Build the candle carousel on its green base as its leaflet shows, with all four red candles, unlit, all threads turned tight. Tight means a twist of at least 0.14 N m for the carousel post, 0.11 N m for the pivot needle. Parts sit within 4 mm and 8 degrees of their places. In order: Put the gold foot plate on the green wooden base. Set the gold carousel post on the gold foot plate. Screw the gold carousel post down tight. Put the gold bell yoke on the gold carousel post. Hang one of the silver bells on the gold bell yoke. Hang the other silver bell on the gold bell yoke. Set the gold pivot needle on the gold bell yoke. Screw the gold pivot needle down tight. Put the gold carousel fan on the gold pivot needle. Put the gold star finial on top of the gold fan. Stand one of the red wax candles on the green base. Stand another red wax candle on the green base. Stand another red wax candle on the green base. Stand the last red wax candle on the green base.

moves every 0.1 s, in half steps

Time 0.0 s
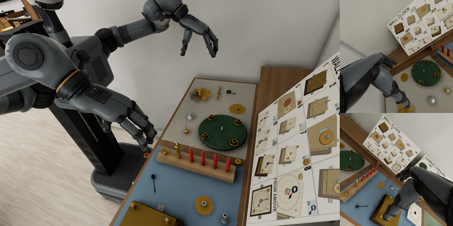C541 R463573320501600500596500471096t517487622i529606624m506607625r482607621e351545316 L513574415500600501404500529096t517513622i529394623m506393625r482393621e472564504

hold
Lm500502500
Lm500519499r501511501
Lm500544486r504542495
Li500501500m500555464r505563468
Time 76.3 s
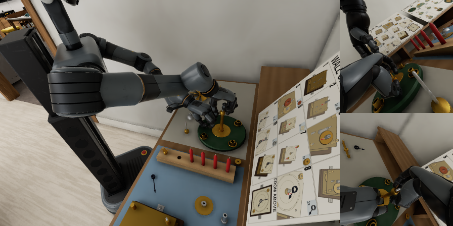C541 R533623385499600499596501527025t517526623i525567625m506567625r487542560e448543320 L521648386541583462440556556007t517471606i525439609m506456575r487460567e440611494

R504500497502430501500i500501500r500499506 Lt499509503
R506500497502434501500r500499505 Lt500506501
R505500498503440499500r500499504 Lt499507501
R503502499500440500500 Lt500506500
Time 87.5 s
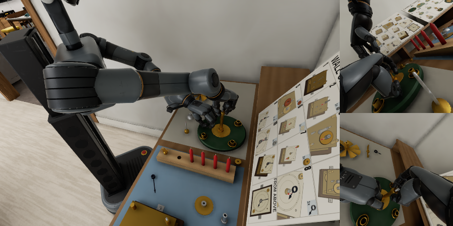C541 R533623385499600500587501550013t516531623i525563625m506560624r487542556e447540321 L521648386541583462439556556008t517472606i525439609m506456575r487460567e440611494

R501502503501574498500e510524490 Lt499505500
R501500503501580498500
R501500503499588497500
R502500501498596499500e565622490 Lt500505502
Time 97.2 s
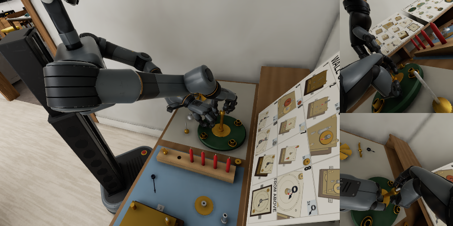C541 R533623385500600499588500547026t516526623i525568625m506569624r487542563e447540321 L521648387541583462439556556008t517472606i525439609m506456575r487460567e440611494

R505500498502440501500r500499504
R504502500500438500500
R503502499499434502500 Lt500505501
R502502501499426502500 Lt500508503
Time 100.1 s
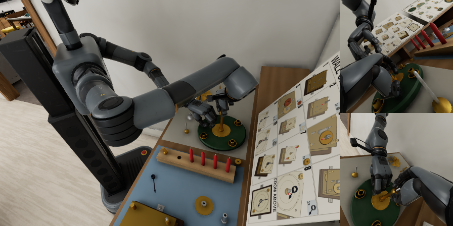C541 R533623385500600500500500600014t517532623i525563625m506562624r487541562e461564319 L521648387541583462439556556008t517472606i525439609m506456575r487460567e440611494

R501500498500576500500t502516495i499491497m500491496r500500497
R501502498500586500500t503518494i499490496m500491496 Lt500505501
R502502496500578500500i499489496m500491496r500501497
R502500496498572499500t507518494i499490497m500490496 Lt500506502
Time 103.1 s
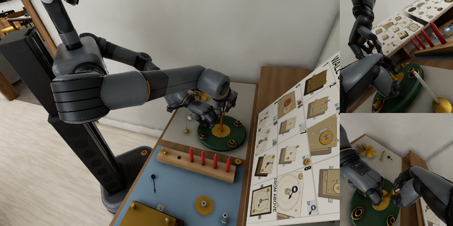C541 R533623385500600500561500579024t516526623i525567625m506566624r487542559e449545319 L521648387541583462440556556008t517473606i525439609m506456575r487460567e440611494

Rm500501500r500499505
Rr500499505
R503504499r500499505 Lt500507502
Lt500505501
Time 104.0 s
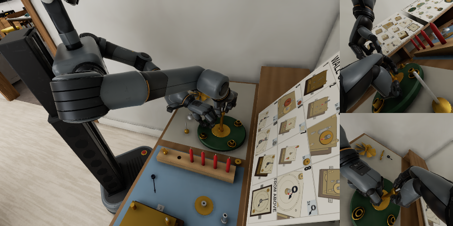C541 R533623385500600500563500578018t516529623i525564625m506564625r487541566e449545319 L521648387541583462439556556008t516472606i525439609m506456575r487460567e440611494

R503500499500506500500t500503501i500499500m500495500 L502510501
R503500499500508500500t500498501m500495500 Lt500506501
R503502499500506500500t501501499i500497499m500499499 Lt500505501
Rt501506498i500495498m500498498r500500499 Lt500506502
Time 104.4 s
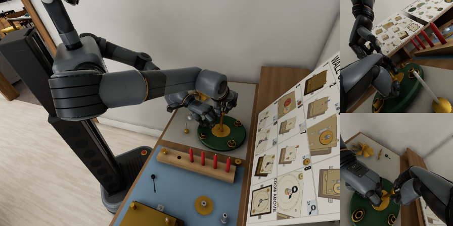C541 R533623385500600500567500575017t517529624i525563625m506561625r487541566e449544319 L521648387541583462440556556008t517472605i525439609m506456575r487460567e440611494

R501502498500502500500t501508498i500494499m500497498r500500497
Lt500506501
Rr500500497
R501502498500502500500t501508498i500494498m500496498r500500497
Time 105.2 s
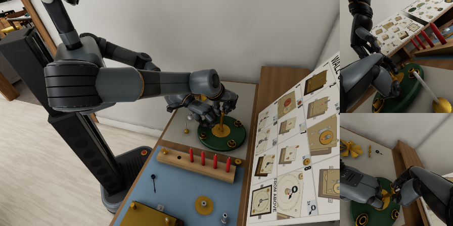C541 R533623385499600500585501553013t514531623i525562625m506560624r487541560e447540321 L521647387541583462440556556008t517473605i525439609m506456575r487460567e440611494

R500502500500572500500i499488496
R501500498499576497500t507517494i499489496r500501498
R501498498499554497500m500491496r500501498
R502498501501522498500t510517495m500493497
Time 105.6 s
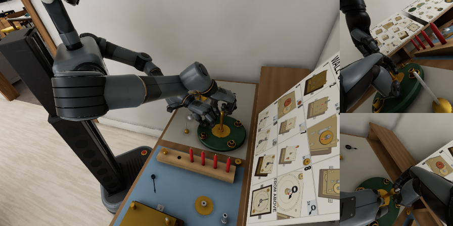C541 R533623385500600500600500507011t511532622i525562625m506558623r487542557e449545320 L521647386541583462439556556009t517473605i525439609m506456575r487460567e440611494

hold
Lt500507503
Ri499487496m500497499 Lt501504502
R502500505 L501512503t501505502
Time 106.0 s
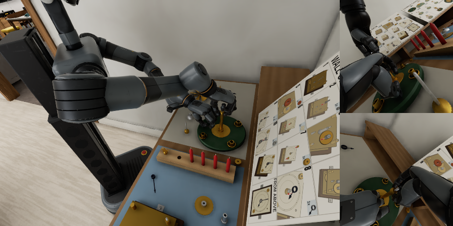C541 R533623384500600500600500505010t513532622i525562625m506555622r486542556e449545319 L521647386541583462440556556009t516474607i525439609m506456575r487460567e440611494

Rt509517495m500499500 Lt501504500
R500500504500498500500t505508498i499494498
R500500504500494500500t500499500i500500499m500500499 Lt501505501
R501500503500494500500i500501500m500501500
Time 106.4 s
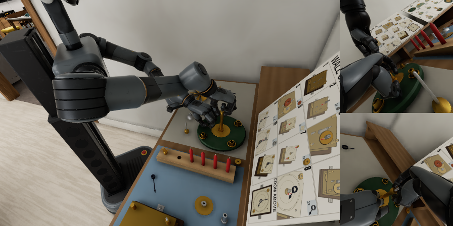C541 R533623384501600500600499507012t513532623i525563625m506556623r486542556e449545320 L521648387541583462440556557009t516473606i525439609m506456575r487460567e440611494

R501500503t500498500i500501500m500502500
Rt501498500i500502500m500502500
R500500500t501497500i500503500m500504500
R500500500499496502500t502494500i501506500m500511501r500499504
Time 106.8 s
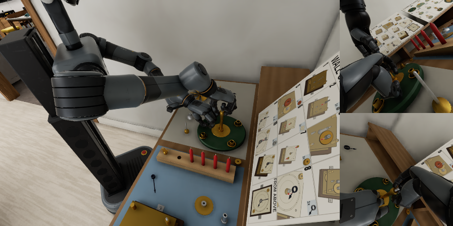C541 R533623385501600500600499508017t513529623i525566625m506559623r486542556e449544320 L521648387541583462440556556009t516473606i525439609m506456575r487460567e440611494

R502502501499490502500t502495501i500504500m500513502r500499505 Lt501506502
R503502499500492500500t503497501r500499505
Rm500503501r500499506
R502500501m500499500r500499505 Lt501505500
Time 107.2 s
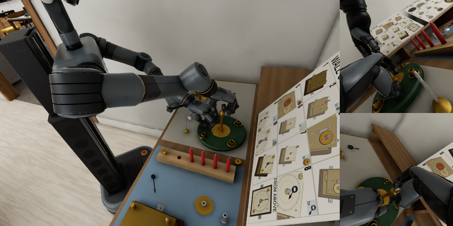C541 R533623385500600500599500513030t516524624i526570625m506571625r487541563e449543320 L521647387541583462440556556009t517473606i525439609m506456575r487460567e440611494

Lt501506501
Rr500500502 Lt501505501
hold
hold
hold
Lt501506501
Lt501505500
hold
hold
Lt501506502
hold
hold
hold
hold
hold
Lt500506501
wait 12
R502502501t500504500i500496500m500497500
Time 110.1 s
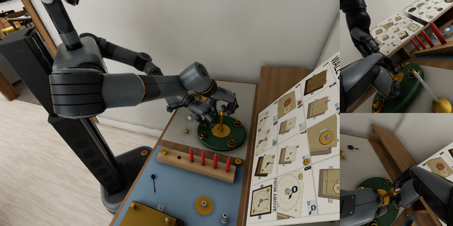C541 R533623385500600500599500513029t516524624i526570625m506570624r487540567e449543320 L521647387541583462440556556009t517473605i525439609m506456575r487460567e440611494

R502504501500504500500t500506500i499494500m500495500
R500504500500506500500
R500502500500506500500t500505500i499494500m500495500 Lt501506502
R502502501500508500500t500504500i500499500m500495500
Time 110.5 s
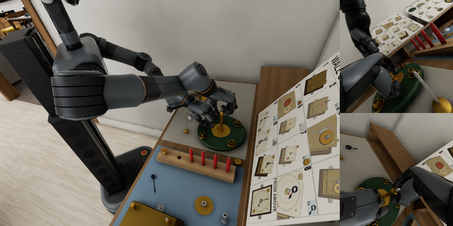C541 R533623385501600500600499509018t517530624i525565625m506564624r487540567e449544320 L521647387541583462440556556009t517473605i525439609m506456575r487460567e440611494

R502502501502508501500t501500500m500495500
R501502498502506501500t501500500m500495500
R501502498500506500500t501504499i500496499m500499499 Lt500507503
Rt500509498i499494499m500499499r500500499 Lt501505501
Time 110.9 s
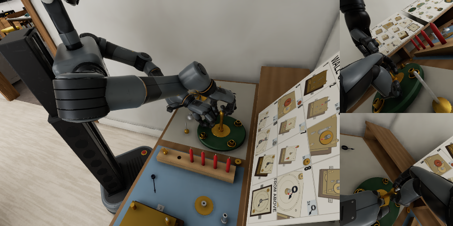C541 R533623385500600501600500504016t517530624i525564625m506560625r487540567e450545319 L521647387541583462440556556009t517473606i525439609m506456575r487460567e440611494

Rt500511497i499493498m500498498r500500497 Lt501505501
Rt501509498
Rm500497499r500500497
R502500501499502502500t502511497i499492498m500496499r500500497
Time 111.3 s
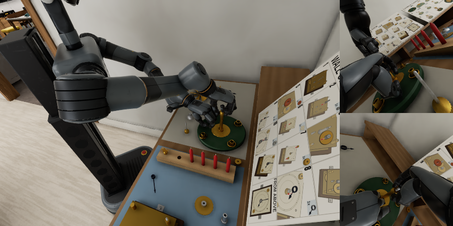C541 R533623385500600500600500503014t516531624i525564625m506560624r487540563e450546319 L521648387541583462440556556008t517473606i525439609m506456575r487460567e440611494

R502500501499514502500t502516495i499490497m500494498r500500497
R502500501500526500500m500494497r500500497
R502500501500532500500t503518494i499489497m500494497r500500497
R503500499500532500500t504519493i499488496m500493496
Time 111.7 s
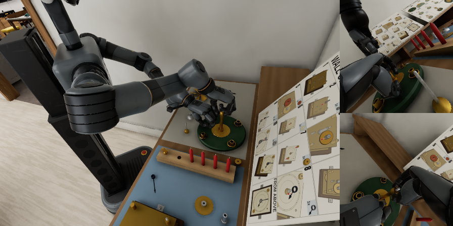C541 R533624385500600500599500487013t514532623i525563625m506560624r487540560e453553318 L521648387541583462440556556008t517473606i525439609m506456575r487460567e440611494

R503500499500520500500r500501498
Rt506521493m500492496 Lt500505501
Rt507521493m500492497r500501499
hold
Rr500501499
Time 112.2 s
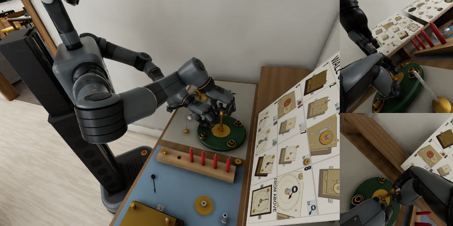C541 R533624385500600500598500478012t514532623i525562625m506560624r487542557e455558317 L521648387541583462440556556008t517472606i525439609m506456575r487460567e440611494

hold
hold
R501500498500498500500t505515496i499492498m500494498
R501500498500494500500t502504499i500498499m500498499
Rt500499500i500501500m500501500
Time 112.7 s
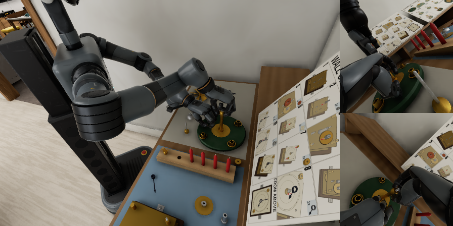C541 R533623385500600500598500481014t514531623i525563625m506560624r486542557e454556317 L521648387541583462440556556008t517472606i525439609m506456575r487460567e440611494

R501500498500492500500t500499500i500501500m500502500
R501502498500464500500t500498500i500501500m500502500
R502502501500438500500t500498500i500502500m500503500
R500500500500454500500t501496500i500504500m500505500r500499502
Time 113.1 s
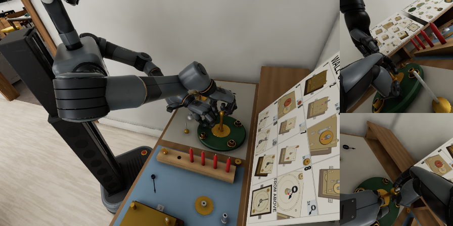C541 R533623385501600499599499510019t514529623i525566625m506563624r486542557e450545320 L521648387541583462440556556008t516473606i525439609m506456575r487460567e440611494

Rt502497500i500504499r500499505
Rt502498500i500502500m500503500r500498506 L503510499t501505501
Rt502499500i500499500r500499506
Rt502504500m500498500r500499506
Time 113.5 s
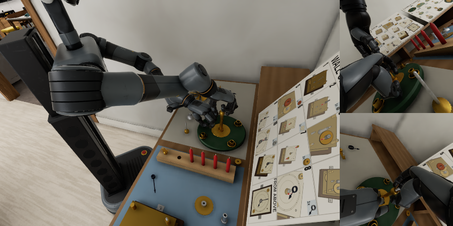C541 R533623385501600500599499513025t516526623i525568625m506567624r487540564e448542321 L521647387541583462440556556009t516473606i525439609m506456575r487460567e440611494

R502502501500502500500t501505500i500495500m500496500r500500504
R502502501500504500500i500495500 Lt501505501
R503502499501506503500t500504500i500495500m500496500
R503502499501508503500t500499500i500499500m500496501
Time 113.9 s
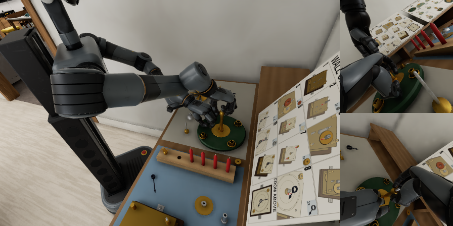C541 R533623385500600500600500510016t517530624i525564625m506562624r487540567e449543320 L521647387541583462440556556009t517473605i525439609m506456575r487460567e440611494

R501502498500508500500m500496501
R500502500500506500500t500502500i500498500m500500499
Rt501507499i500495499m500499498r500500499
Rt501510498i499493498m500497498r500500497
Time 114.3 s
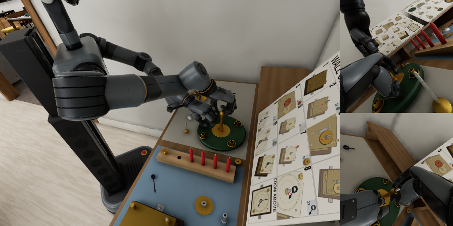C541 R533623385500600500600500506015t517531624i525564625m506562624r487540566e450545320 L521647387541583462440556556009t517473605i525439609m506456575r487460567e440611494

hold
Rm500496499r500500497
R501502498500504500500t501510497i499493498m500495498r500500497
R501502498500522500500t502515495i499490497m500493497r500500497
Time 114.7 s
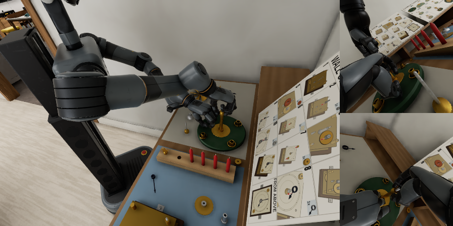C541 R533623385500600500600500503014t516532623i525564625m506561624r487540562e450545320 L521647387541583462440556556009t517473605i525439609m506456575r487460567e440611494

R503502499500542500500t502516495r500500497 Lt500505501
R503500499498552499500r500500497
R503500499498550499500t504517495i499489497m500493497
R503500499500530500500t505519494m500492497r500501497e526554503
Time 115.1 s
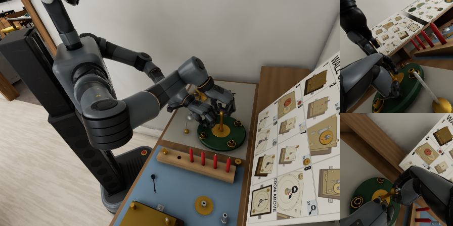C541 R533623385500600501595500469013t513532623i525562625m506560624r487541559e457563317 L521647387541583462440556556009t516473605i525439609m506456575r487460567e440611494

Rt507520493i499489496
hold
Rt508521493r500501499
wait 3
Rt509521493r500501500
hold
hold
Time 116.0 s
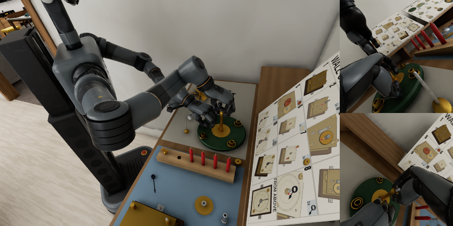C541 R533623385500600500595500467012t514532623i525562625m506560624r486543556e458564317 L521647387541583462440556556009t516473605i525439609m506456575r487460567e440611494

hold
hold
Rt510521493
hold
hold
hold
hold
hold
hold
Lt501505502
hold
hold
Rt510521492i499488496
Lt501504501
Lt501505501
hold
hold
Lt501504501
hold
hold
hold
hold
hold
hold
hold
Rm500494498 Lt501505501
Lt501507502
Lt501506501
Lt501505501
hold
hold
hold
hold
hold
hold
hold
hold
hold
hold
Rt510522492
hold
hold
hold
hold
hold
hold
hold
hold
hold
hold
hold
hold
hold
hold
hold
hold
hold
hold
hold
Rt508522492m500495498
hold
hold
hold
hold
hold
hold
hold
hold
hold
hold
hold
hold
hold
hold
hold
Rt507522492
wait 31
Lt500505501
hold
hold
hold
hold
hold
Rt506522492m500496499
hold
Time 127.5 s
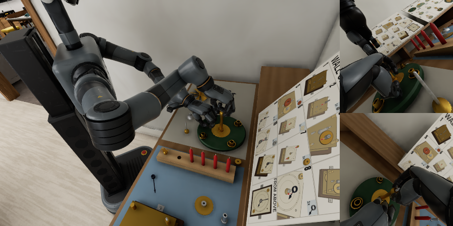C541 R533623385500600500595500467013t516532623i525563625m506560625r486543556e458564317 L521647387541583462440556556009t516473606i525439609m506456575r487460567e440611494

Lt501505501
hold
hold
hold
hold
hold
hold
hold
hold
hold
hold
hold
hold
hold
hold
hold
hold
hold
hold
hold
hold
hold
hold
hold
hold
hold
hold
hold
hold
hold
hold
hold
hold
hold
hold
hold
hold
Lt501505501
hold
hold
hold
hold
hold
hold
hold
hold
hold
hold
hold
hold
hold
hold
hold
hold
hold
hold
hold
hold
hold
hold
hold
hold
hold
hold
hold
hold
hold
hold
hold
hold
hold
hold
hold
hold
hold
hold
hold
hold
hold
hold
hold
hold
hold
hold
hold
hold
hold
hold
hold
hold
hold
hold
hold
hold
hold
hold
Rt508522492m500495498
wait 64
Rt506522492
hold
hold
hold
hold
hold
hold
hold
hold
hold
hold
hold
hold
hold
hold
hold
hold
hold
hold
hold
hold
hold
hold
hold
hold
hold
hold
hold
hold
hold
hold
hold
hold
hold
hold
hold
hold
hold
hold
hold
hold
hold
hold
Rt507522492
hold
hold
hold
hold
hold
hold
Rt504512496i500494498m500498499
Rt500501500i500499500m500499500
Rt500499500i500501500m500501500
Rt500499500i500502500m500502500
Rt501499500i500502500m500503500
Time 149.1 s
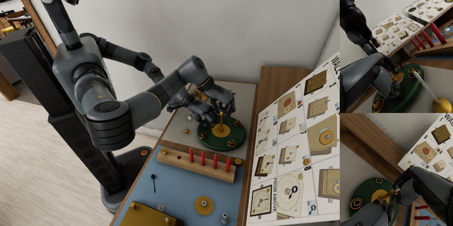C541 R533623385500600500594500467017t516530624i525565625m506561625r486543556e458564317 L521647387541583462440556556009t517473606i525439609m506456575r487460567e440611494

Rt501498500i500503500m500503500
Rt501493500i501506500m500508500r500498504
Ri500504500r500497506
Rt500496500r500498507
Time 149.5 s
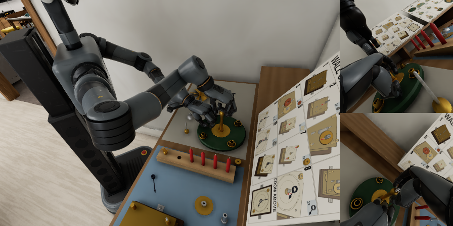C541 R533623385500600500594500467028t517524624i526570625m506568625r487541560e458564317 L521647387541583462440556556009t517473606i525439609m506456575r487460567e440611494

Rr500499506
hold
R501500498
R501496498r500500501
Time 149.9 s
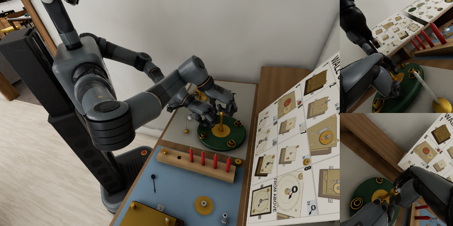C541 R533623385500600500594500467031t517523624i526570625m506570625r487540566e458564317 L521647387541583462440556556009t517473606i525439609m506456575r487460567e440611494

R502494501
R502484501 Lt500505501
R503468499
R503452499
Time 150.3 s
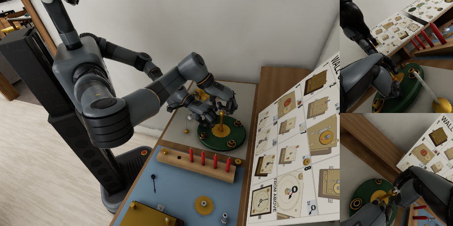C541 R533619385500600500594500467031t517523624i526570625m506570625r487540566e457561317 L521647387541583462440556556009t516473605i525439609m506456575r487460567e440611494

R501444498
R502442501 L498498504498498499500
R502442501 L493472508498496499500e505486521
R501454498 L478454524496490498500e502478542
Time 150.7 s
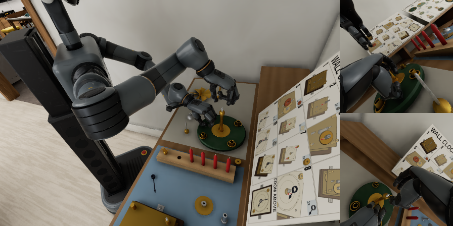C541 R533606385500600500594500467031t517523624i526570625m506570625r487540566e455555318 L521645387542583462439556555013t517477606i525439609m506456575r487460567e441609496

R498478499 L450454550499480497500t500495501
L433464568499474497500t500492501
R499500502 L428476573500474500500t501492500e464510569
L428484573500474500500t501494499e461510563
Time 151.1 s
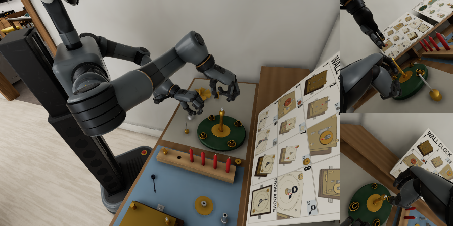C541 R533603385500600500594500467031t517523624i526570625m506570625r487540566e454553318 L508637401549582469431558544006t517471607i525439609m506456575r487460567e436609511

L428488573502472501500e458512557
L427486574502472501500t500498501e454514550
L427482574502472501500e454512546
L428480573500472500500e455512541
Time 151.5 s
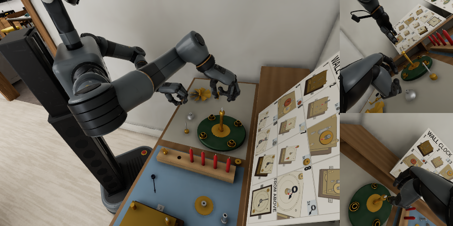C541 R533603385500600500594500467031t517523624i526570625m506570625r487540566e454553318 L492633418554582480423557528003t517467608i525439609m506456575r487460567e426612522

L428480573502472501500e455512537
L444484556502478501500e465508526
L474492527
hold
